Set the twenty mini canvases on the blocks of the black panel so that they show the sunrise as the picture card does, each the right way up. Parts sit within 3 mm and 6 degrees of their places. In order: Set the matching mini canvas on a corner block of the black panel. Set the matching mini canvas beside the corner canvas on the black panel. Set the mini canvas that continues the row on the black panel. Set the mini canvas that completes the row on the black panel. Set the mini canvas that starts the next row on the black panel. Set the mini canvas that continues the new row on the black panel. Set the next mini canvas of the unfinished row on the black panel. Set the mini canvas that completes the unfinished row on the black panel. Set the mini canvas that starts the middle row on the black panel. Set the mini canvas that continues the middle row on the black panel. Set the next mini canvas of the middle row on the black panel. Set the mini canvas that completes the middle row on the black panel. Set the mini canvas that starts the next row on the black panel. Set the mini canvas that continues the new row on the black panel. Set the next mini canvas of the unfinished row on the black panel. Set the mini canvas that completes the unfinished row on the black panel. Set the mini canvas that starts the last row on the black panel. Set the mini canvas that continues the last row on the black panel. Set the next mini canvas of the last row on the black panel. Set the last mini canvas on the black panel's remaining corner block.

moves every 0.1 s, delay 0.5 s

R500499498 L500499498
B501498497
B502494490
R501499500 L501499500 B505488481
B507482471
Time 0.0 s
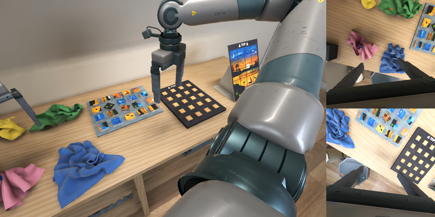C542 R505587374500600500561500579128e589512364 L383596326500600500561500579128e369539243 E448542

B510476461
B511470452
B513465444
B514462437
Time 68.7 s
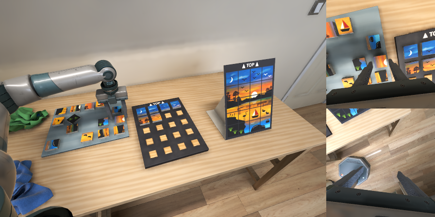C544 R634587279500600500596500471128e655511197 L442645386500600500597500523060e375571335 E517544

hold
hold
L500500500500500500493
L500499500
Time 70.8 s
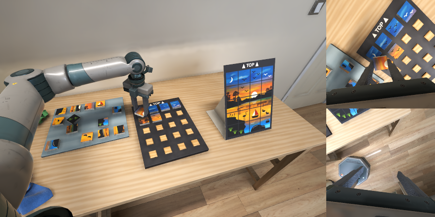C544 R634587279500600500596500471128e655511197 L474637389500600500587500450049e396570349 E517544

L535507503501524499500
L521505502501515499500
hold
hold
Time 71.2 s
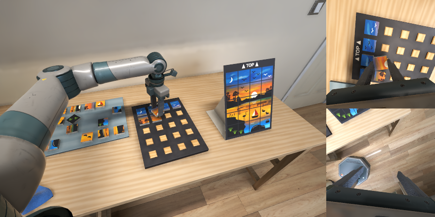C544 R634587279500600500596500471128e654512197 L494639391499600499554500416049e415571356 E517544

L500499499500501500500
hold
hold
L499505499
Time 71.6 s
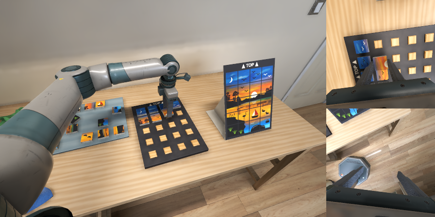C544 R634587279500600500596500471128e654512197 L505641392500600500530500405049e426572359 E517544

L498511500
L498514500e501506499
L498513500e502504500
L499510499
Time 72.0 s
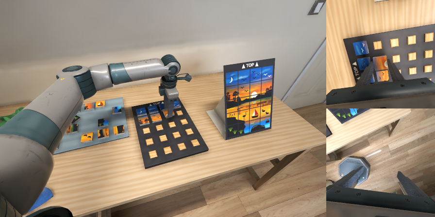C544 R634587279500600500596500471128e654512197 L506641392500600500529500404049e427572359 E517544

L499507499
L499505499
L500505499500500500510
L500502499500500500504
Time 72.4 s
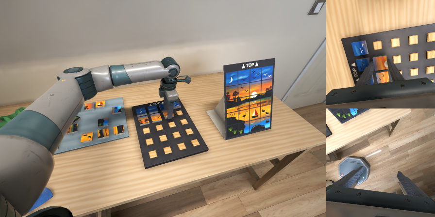C544 R634587279500600500596500471128e654512197 L506645392500600500529500404049e428573359 E517544

L499499499
L499492499
L498485500
L493479501
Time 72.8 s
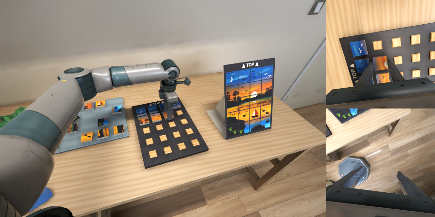C544 R634587279500600500596500471128e654511197 L506647392500600500529500404052e428574359 E517544

L484476502
L469478504500501500500
L455480507500501500507
L441486509
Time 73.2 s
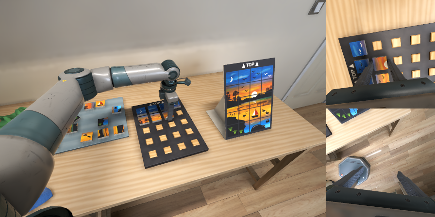C544 R634587279500600500596500471128e654511196 L506646392500600500529500404053e428574359 E517544

L432492511e448493486
L426497511499501500500e446493483
L424499511
L424499511500501500500
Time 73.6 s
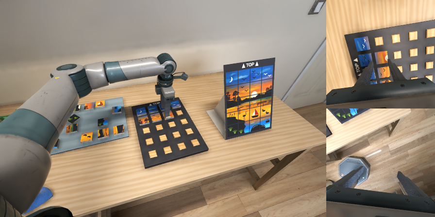C544 R634587279499600500596500471128e654511196 L500639393499600500528500404053e424570358 E517544

L424499512500501500500
L423499512
L423499512
L423499512e461494476
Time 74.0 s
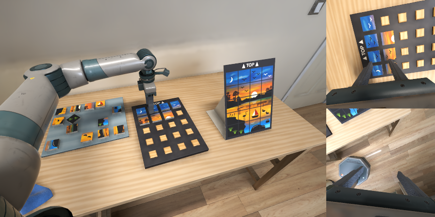C544 R634587279500600500596500471128e654512196 L479637397500600500527500404060e408568354 E517544

L424499512500501500500e465493477
L424499512e468492478
L424500512
L424501512
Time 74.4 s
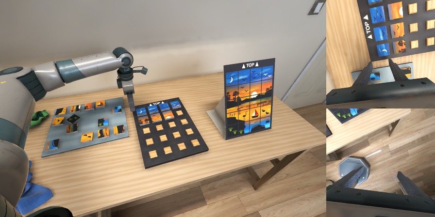C544 R634587279500600500596500471128e655512197 L455637401500600500526500404060e391567347 E517544

L425502511501501501500
L428507511
L434512510
L446515508
